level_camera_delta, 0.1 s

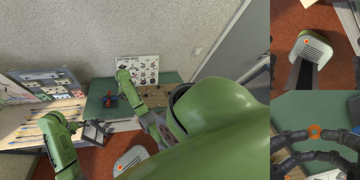R -73 631 412, 1 100 0, -96 1 26, 14, tips 18 -15 131, 18 15 130, -18 6 130, -18 -6 130. L -387 670 146, 0 100 0, 44 0 90, 126, tips 18 74 147, 18 -74 147, -18 -74 147, -18 74 147. Base. Head -35 52. Camera 740, 0 78 62, 100 0 0

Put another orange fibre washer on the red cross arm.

R444496492500490501486t500502499i500496498m500498499r500502499 L500500500 B500500500
